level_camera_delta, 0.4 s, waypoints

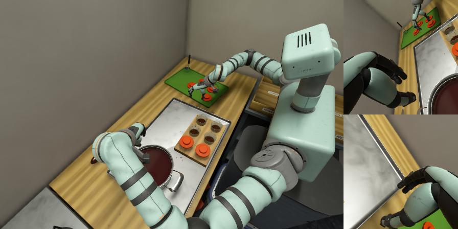R 135 664 703, 0 100 0, -95 0 30, 56, tips 12 5 105, 18 73 106, 3 73 105. L -121 508 320, -1 98 18, -18 17 -97, 27, tips 12 -19 105, 17 -58 105, 4 -59 105. Base. Camera 772, -1 76 65, 100 2 0

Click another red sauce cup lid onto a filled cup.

R500513601501522500501t500499500i500500500m500500500 L500500500500500500499t500500500i499500500m500500500 B500500500
